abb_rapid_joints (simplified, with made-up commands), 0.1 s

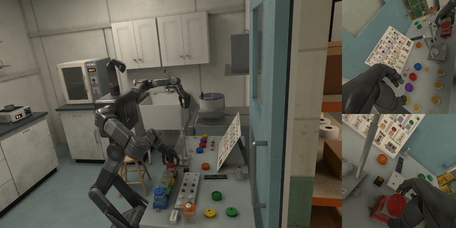R joints 72 37 -108 131 24 -89 108, 339 -104 95, -1 0 -100, 100 -8 -1, 65, tips 15 6 124, 24 86 125, 6 86 125, -10 41 61, -21 39 55. L joints 70 99 -63 112 112 -62 -29, 351 416 303, 0 0 -100, -77 64 0, 27, tips 15 -26 125, 24 -67 125, 6 -68 125, -10 -40 66, -21 -39 60. Torso joints 370. Base. Camera 720 -1376 867, -25 92 -32, 97 23 -10
T_ROB_R: MoveAbsJ [71.9,37.2,-108.5,131.4,23.6,-89.2,108.1], v10, fine, tool0;
T_ROB_R: g_MoveTo 64.9;
T_ROB_R: Set_thumb [14.6,6.0,124.3];
T_ROB_R: Set_index [24.0,85.9,125.4];
T_ROB_R: Set_middle [6.1,85.8,125.3];
T_ROB_R: Set_ring [-10.0,40.6,61.0];
T_ROB_R: Set_little [-21.4,39.3,55.2];
T_ROB_L: MoveAbsJ [70.2,98.7,-63.5,112.4,112.4,-61.9,-28.9], v10, fine, tool0;
T_ROB_L: g_MoveTo 26.7;
T_ROB_L: Set_thumb [14.7,-25.9,124.8];
T_ROB_L: Set_index [24.0,-67.4,125.4];
T_ROB_L: Set_middle [6.2,-67.8,124.9];
T_ROB_L: Set_ring [-9.5,-39.9,65.8];
T_ROB_L: Set_little [-21.1,-39.3,59.7];
Set_torso [369.6];
Set_base [0.0,0.0,0.0];

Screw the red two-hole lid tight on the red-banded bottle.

T_ROB_R: MoveAbsJ [79.4,46.1,-115.6,131.6,22.1,-61.3,83.4], v400, fine, tool0;
T_ROB_R: g_MoveTo 64.2;
T_ROB_R: Set_thumb [14.6,6.6,124.3];
T_ROB_R: Set_index [24.0,86.2,125.4];
T_ROB_R: Set_middle [6.0,86.1,125.4];
T_ROB_R: Set_ring [-10.1,40.4,64.7];
T_ROB_R: Set_little [-21.4,39.4,56.4];
T_ROB_L: MoveAbsJ [70.2,98.7,-63.5,112.3,112.5,-61.9,-29.0], v10, fine, tool0;
T_ROB_L: g_MoveTo 27.0;
T_ROB_L: Set_thumb [14.8,-25.9,124.8];
T_ROB_L: Set_middle [6.2,-67.9,124.9];
T_ROB_L: Set_ring [-9.6,-39.8,65.7];
T_ROB_L: Set_little [-20.9,-39.4,59.8];
Set_base [-0.1,-0.1,0.0];
